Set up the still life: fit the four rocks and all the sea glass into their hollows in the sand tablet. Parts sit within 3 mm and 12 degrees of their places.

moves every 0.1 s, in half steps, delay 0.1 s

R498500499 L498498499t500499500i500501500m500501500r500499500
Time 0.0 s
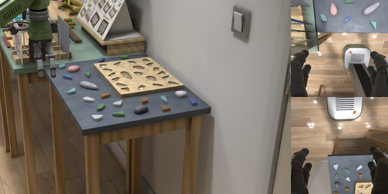C525 R424638602500600500462500592126t518426647i518574647m482574647r482426647e372599551 L397630697500600500538500408126t518574647i518426647m482426647r482574647e343594649

L504500488500508500500t500494500i500506500m500506500r500494500
L513502471500524500500t500489500i500512500m500512500r500488500
R499498497 L525508443500546500500t500489500i500511500m500511500r500489500
L537512418500568500500t500491500i500511500m500511500r500489500
L541514404500582500500t500494500i500511500m500511500r500489500
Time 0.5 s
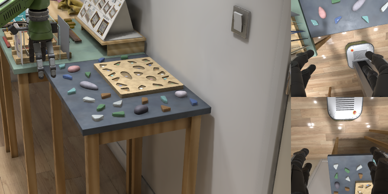C525 R424638603500600500462500592126t518426647i518574647m482574647r482426647e372599551 L401632689500600500513500401107t518562647i518439647m482439647r482561647e342595647

Re500498500 L539514403500586500500t500495500i500511500m500511500r500489500e503526481
L531514410500588500500t500495500i500511500m500511500r500489500
L523514417497588501500t500493500i500511500m500511500r500489500
L512514425497588501500t500492500i500511500m500511500r500489500
L504516432498588499500t500491500i500511500m500511500r500489500
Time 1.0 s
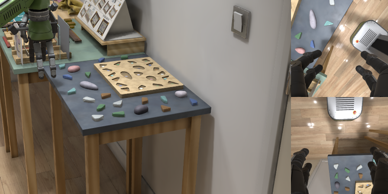C525 R424638602500600500462500592126t518426647i518574647m482574647r482426647e372599551 L410636664499600501436500423080t518552647i518455647m482455647r482545647e342601642

L496516439498588499500t500491500i500511500m500511500r500489500e480506487
L488516446500588500500t500491500i500505500m500505500r500495500e473496488
L477516454500588500500t500492500i500505500m500505500r500495500e467502490
L467516460499588502500t500490500e462508491
L455516465499588502500t500493498i500513497m500513497r500487497e452508493
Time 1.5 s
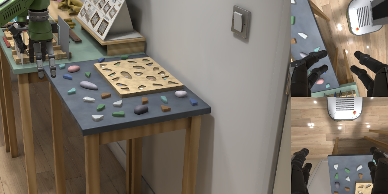C525 R424638602500600500462500592126t518426647i518574647m482574647r482426647e372599551 L407641649500600502400500497055t518538647i518467647m482467647r482533647e336603638

L445516471500588500500t500498500i500501500m500501500r500499500e441506492
R505496507 L434516479498588499500t500496499i500504499m500504499r500496499
R516494522498500504500 L422516484500588500500t500499501i500495501m500495501r500505501
R535492545496500507500 L409518493499584502500
R559490569496500512500 L399518503499574502500
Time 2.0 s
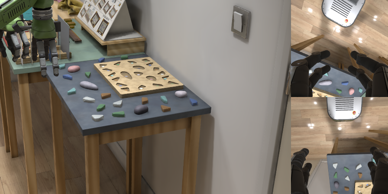C525 R427638606498600499462500592126t518426647i518574647m482574647r482426647e374598554 L389645643502600501431500572044t518531646i518471646m482471646r482529646e318607636

R568490581495500513500 L394516512499556502500
R566490580496500512500 L395516519501534503500
R553492562498500508500 L412514517501516503500
R534494538500500504500e540472539 L438508510
R516496517e518478518 L466504505
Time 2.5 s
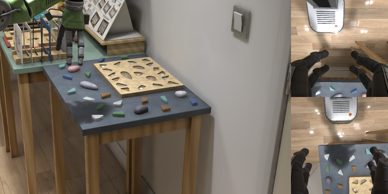C525 R443636625486599494462500592126t518426647i518574647m482574647r482426647e396589574 L364649647502600500462501593047t518532647i518469647m482469647r482531647e293609628

R504498505 L484502501
R498500499501500498500
hold
hold
B503501500
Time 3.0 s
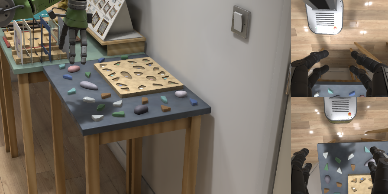C525 R444636626486599494462500592126t518426647i518574647m482574647r482426647e398586577 L361649647501600501462500592047t518532647i518469647m482469647r482531647e290609625

B510505500
B519510501
B529515501
R507504508 B538519501
B545523501
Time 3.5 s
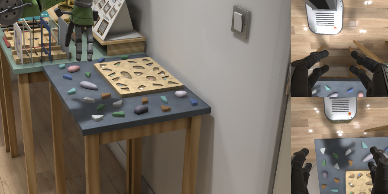C525 R450635634487599495461500592126t518426647i518574647m482574647r482426647e404587583 L367649655502600501462500592047t518532647i518469647m482469647r482531647e295609631

B550526502
B554528502
B556528502
B556528502
B554528502
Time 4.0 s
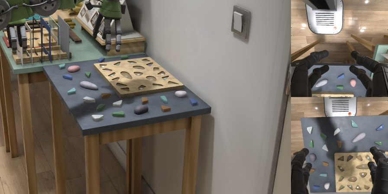C525 R472636660487599494461500592126t518426647i518574647m482574647r482426647e424586608 L388649681501600501461500592047t518532647i518469647m482469647r482531647e315609655

L499498497 B551526502
Le503514499 B547524502
B541520501
B533517501
B524512501
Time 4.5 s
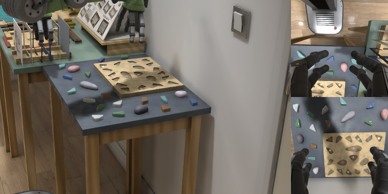C525 R491636684486599494460500592126t518426647i518574647m482574647r482426647e444586631 L407649704501600500460500592047t518532647i518469647m482469647r482531647e335609678

Le505510498 B514507500
hold
hold
hold
hold
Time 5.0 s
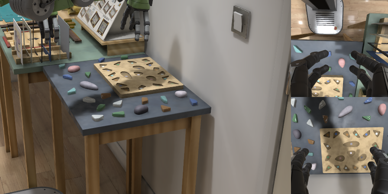C525 R494635687487599494460500592126t518426647i518574647m482574647r482426647e448586637 L410649707501600501460500592047t518532647i518469647m482469647r482531647e339610684

hold
hold
hold
hold
hold
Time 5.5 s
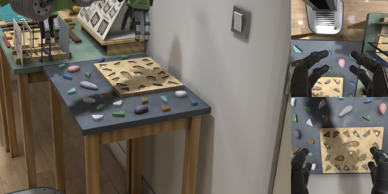C525 R494636688486599494460500592126t518426647i518574647m482574647r482426647e449586638 L411649708501600500460500592047t518532647i518469647m482469647r482531647e340610684

hold
R499504497 L499504497
R500518500e502518501 L500518500e502518501
R500534500e500534500 L500534500e501534498
R498546499e500546500 L500546500e498544499
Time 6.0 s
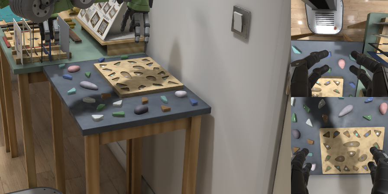C525 R494639688487599494460500592126t518426647i518574647m482574647r482426647e449588638 L410652708501600501460500592047t518532647i518469647m482469647r482531647e340612684

R499550497e500548500 L499550497e498546499
R499548497e500548500 L497548496e498546499
R496542498e500544500 L496544498e500546500
R498538499e500542500 L498540499e501544498
R498536499e500538500 L498534499e502540501
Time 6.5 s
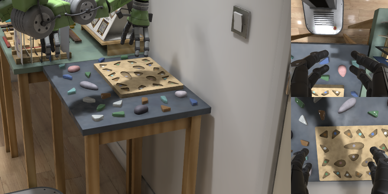C525 R494652688487599494460500592126t518426647i518574647m482574647r482426647e449601637 L410666708501600501460500592047t518532647i518469647m482469647r482531647e340624684

R498524499e500528500 L499524497e504532500
Le502514501
Re500502500 L498500499e503502499
Le501500498
hold
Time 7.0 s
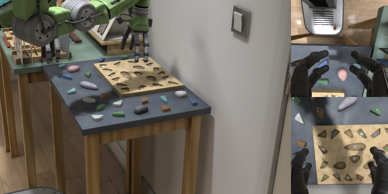C525 R494656688486599494460500592126t518426647i518574647m482574647r482426647e449607638 L410670708501600501460500592047t518532647i518469647m482469647r482531647e340631684

hold
R508506484501508498500t500504500i500496500m500496500r500504500
R519512465503516495500t500509500i500491500m500491500r500509500e493510474 Le500502500
R533524438503528490500t500511500i500489500m500489500r500511500e488524458
R545532415503538486500t500510500i500489500m500489500r500511500e486538450
R551536403503542486500t500507500i500489500m500489500r500511500 Le498494499
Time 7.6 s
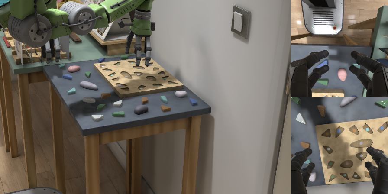C525 R498659681490599497472500596114t518435647i518565647m482565647r482435647e447610632 L410670708501600500460500592047t518532647i518469647m482469647r482531647e340631684

R555538400501542485500t500506500i500489500m500489500r500511500
R555540400499542484500t500505500i500489500m500489500r500511500
R554542402499544484500t500506500i500489500m500489500r500511500
R554540402497544485500t500507500i500489500m500489500r500511500
R551540403495544484500t500508500i500489500m500489500r500511500
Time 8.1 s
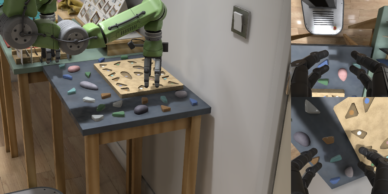C525 R514670654503600500512499599086t518446647i518548647m482548647r482452647e444622619 L410670708501600501460500592047t518532647i518469647m482469647r482531647e340630684

R546536411494540486500t500509500i500489500m500489500r500511500
R541532422495536488500t500509500i500495500m500495500r500505500
R531522446495528488500t500509500i500495500m500495500r500505500
R517512468495516493500t500510500i500496500m500496500r500504500
R507504486497506496500t500502499i500494499m500494499r500506499
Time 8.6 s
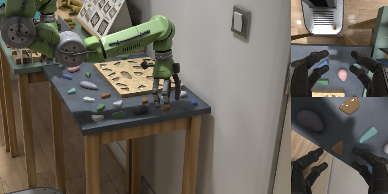C525 R526679631514599493546500589059t518460647i518535647m482535647r482465647e444629614 L410670708501600501460500592047t518532647i518469647m482469647r482531647e340630684

Rt500511497i500480495m500480495r500520495
Rt500504500i500499500m500499500r500501500
Rt500509499i500492498m500492498r500508498
Rt500499501i500509502m500509502r500491502
hold
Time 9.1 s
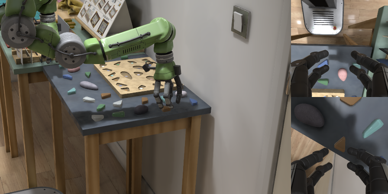C525 R527680629515599492549500587038t518471646i518525645m482525645r482475645e444629614 L410670708501600501460500592047t518532647i518469647m482469647r482531647e340630684

R497506501t500503501i500497501m500497501r500503501
R497520501500502500500t500511500i500489500m500489500r500511500
R497526501t500512500i500488500m500488500r500512500
R497518501t500501500i500498500m500498500r500502500
R497508501t500504499i500493498m500493498r500507498
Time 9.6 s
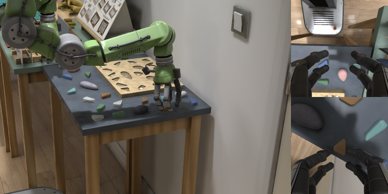C525 R527684630515599491550500587024t518480646i518520647m482520647r482480647e444630614 L410670708501600501460500592047t518532647i518469647m482469647r482531647e340630684

Rt500506498i500491497m500492497r500508497
hold
hold
hold
hold
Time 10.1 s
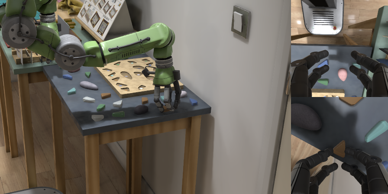C525 R527685630515599492549500587022t518480646i518518646m482511644r482489644e444631614 L410670708501600501460500592047t518532647i518469647m482469647r482531647e340630684

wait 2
R498496499
R498490499
R497480505500490500500
R491472513500472500500
R483470525500450500500
R472476537500426500500
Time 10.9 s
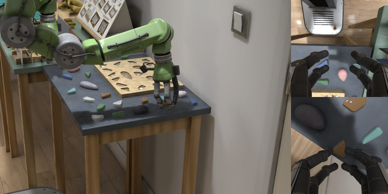C525 R525680632516599494536500593022t518480646i518518646m482511644r482489644e443630614 L410670708501600501460500592047t518532647i518469647m482469647r482531647e340630684

R465486545500412500500
R461494549500408500500
R459498548500408500500
R457498547502406501500
R454500548502406501500
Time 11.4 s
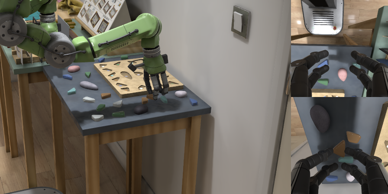C525 R515678645515599507455500589022t518480646i518518646m482511644r482489644e435629613 L410670708501600501460500592047t518532647i518469647m482469647r482531647e340630684

R453500547500406500500e485488499
R452498545500406500500e488482501 Le498500499
R451500542502406501500
R450500539502408501500
R450498539500408500500
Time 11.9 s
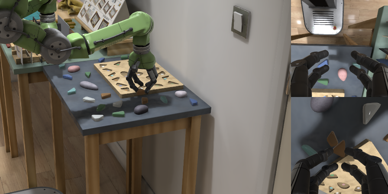C525 R502678658503598517402500520022t518480646i518518646m482511644r482489644e432626613 L410670708501600501460500592047t518532647i518469647m482469647r482531647e340630684

R451500538500406500500
R450500535502406501500
R454498532502410501500
R457498525500416500500e504500514
R467498519500432500500e505508512
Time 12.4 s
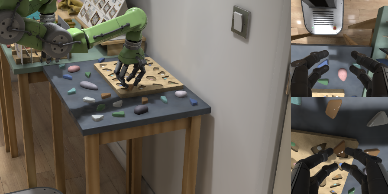C525 R488678668489598514421500438022t518480646i518518646m482511644r482489644e432622616 L410670708501600501460500592047t518532647i518469647m482469647r482531647e340630684

R479500514500452500500e504502509
R487500507502474501500e502496505
R496498500502490501500
hold
hold
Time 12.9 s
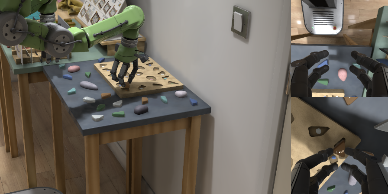C525 R484677670485598510445500417022t518480646i518518646m482511644r482489644e432622618 L410670708501600501460500592047t518532647i518469647m482469647r482531647e340630684

hold
R498512499500502500500t500503499i500496499
R496522500t500501500i500499500
R496518500t500499500i500501500m500501500r500499500
R498508499t500498500i500502500m500502500r500498500
Rt500497500i500502500m500503500r500497500
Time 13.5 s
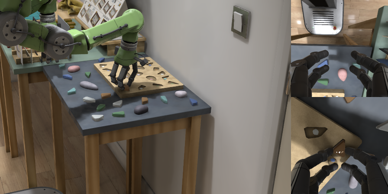C525 R484681670485598510444500417024t518480647i518519646m482511644r482489644e432624617 L410670708501600501460500592047t518532647i518469647m482469647r482531647e340631684

Rt500497500i500503500m500504500r500496500
R500494500t500491500i500509500m500512501r500488501
R497488496t500490500i500511500m500512502r500488502
R485482490t500495500i500507500m500510502r500490502
R468482479500496500500t500501501i500502501m500506502r500494502
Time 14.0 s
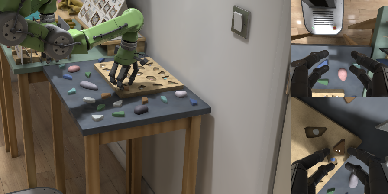C525 R484680670485598510444500417039t518471646i518526646m482522645r482479645e432623617 L410670708501600501460500592047t518532647i518469647m482469647r482531647e340631684

R443488463500492500500t500503500e452506463
R423494448500490500500t500502500e436514450
R415498442499490502500m500501500r500499500e427512441
R415502442499490502500e427510441 Le500498500
R420508447499490502500m500501500
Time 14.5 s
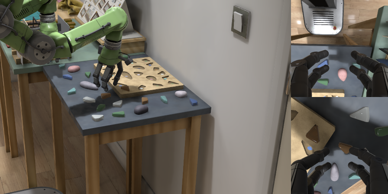C525 R468677660485598510449501414040t518472647i518529647m482527647r482473647e417625606 L410670708501600501460500592047t518532647i518469647m482469647r482531647e340631684

R429512454497492501500
R450512467497494501500
R470510480499496502500
R485508490
hold
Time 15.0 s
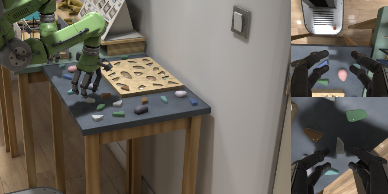C525 R451679649485599508455500411040t518472647i518528647m482528647r482472647e403625593 L410670708501600501460500592047t518532647i518469647m482469647r482531647e340631684

hold
hold
R501514503t500505500i500494500m500495500r500505500
R500528504500502500500t500511500i500488500m500489500r500511500e504528502 Le500498500
R500524504t500512500i500487500m500488500r500512500
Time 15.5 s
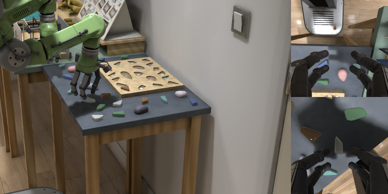C525 R451681649484598508455500411038t518473647i518527647m482527647r482473647e403626594 L410670708501600501460500592047t518532647i518469647m482469647r482531647e340631684

R501512503t500511500i500489500m500489500r500511500
R500504500t500504499i500494498m500494498r500505498
Rt500505498i500491496m500492497r500508497
hold
R500502500t500507498i500490497m500495499r500506499
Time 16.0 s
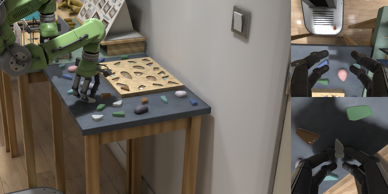C525 R451684649485598508455500411015t518484647i518516647m482512645r482488645e403629594 L410670708501600501460500592047t518532647i518469647m482469647r482531647e340630684

hold
hold
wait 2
R500494500
R504482502500504500500
R519470510500520500500
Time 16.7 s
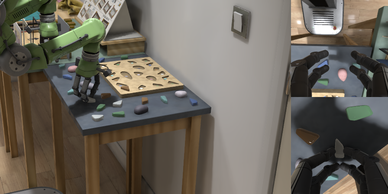C525 R451684649485598508455500411014t518485647i518515647m482508644r482493644e403629594 L410670708501600501460500592047t518532647i518469647m482469647r482531647e340630684

R538466522500538500500
R565470539500562500500
R590476552500582500500
R604488557500590500500
R608496557500592500500
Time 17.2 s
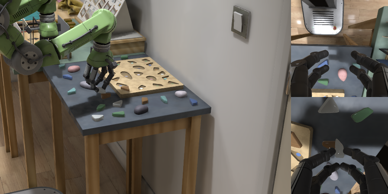C525 R465676657489598514420500440014t518485647i518515647m482508644r482493644e413631602 L410670708501600501460500592047t518532647i518469647m482469647r482531647e340630684

R609500555500592500500
R608502552501592498500
R599504548499588497500
R585506540499580497500
R560506527502558496500
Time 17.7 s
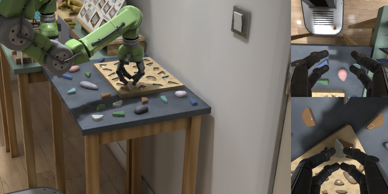C525 R495677672502599516403499522014t518485647i518515647m482508644r482493644e433636618 L410670708501600501460500592047t518532647i518469647m482469647r482531647e340630684

R536506514502536496500
R513504505501516498500
R502500501
R498498499501500498500
hold
